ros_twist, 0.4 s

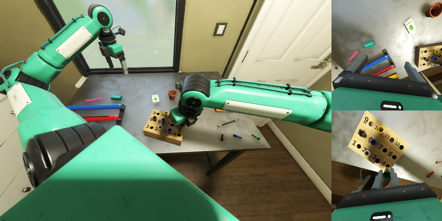R 369 160 149, 7 15 -99, 90 -43 0, 21. L 403 573 255, 0 0 -100, 0 -100 0, 110. Camera 117 50 543, 53 40 -75, 60 -80 0

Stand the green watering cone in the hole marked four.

right_twist: {linear: {x: 0.000, y: -0.001, z: -0.042}, angular: {x: 0.00, y: 0.00, z: 0.00}}
right_gripper: {position: 0.016}
left_twist: {linear: {x: 0.000, y: 0.000, z: 0.000}, angular: {x: 0.00, y: 0.00, z: 0.00}}
left_gripper: {position: 0.110}
